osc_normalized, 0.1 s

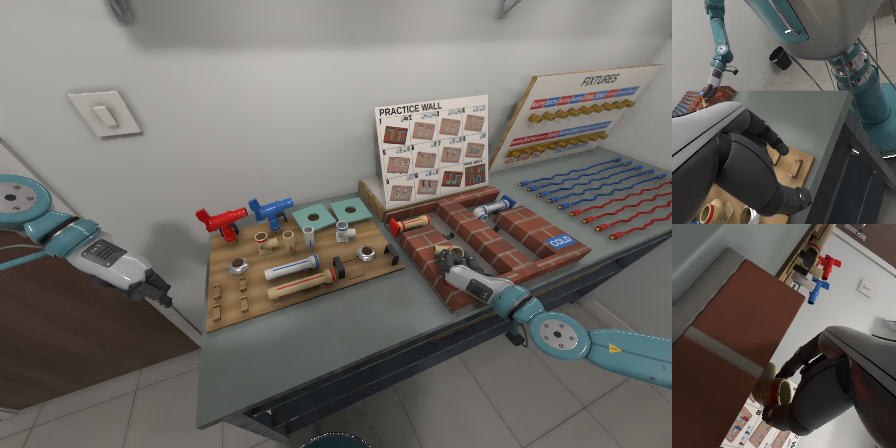R 498 -287 88, 96 -21 -21, 22 97 6, 16, tips 13 25 124, 18 67 126, 7 45 64. L 363 341 123, 0 1 -100, 20 98 1, 29, tips 15 -17 124, 15 -77 125, 6 -44 74. Base. Head 0 43. Camera 155 0 509, 73 0 -68, 0 -100 0

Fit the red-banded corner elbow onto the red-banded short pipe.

[-0.001, 0.002, -0.004, 0.000, 0.000, 0.000, 0.94, 0.001, -0.055, 0.013, 0.005, 0.062, 0.014, 0.000, 0.000, 0.000, 0.000, 0.000, 0.000, 0.000, 0.000, 0.000, 0.41, 0.000, 0.000, 0.000, 0.000, 0.000, 0.000, 0.000, 0.000, 0.000, 0.000, 0.000, 0.000, 0.000, 0.000]
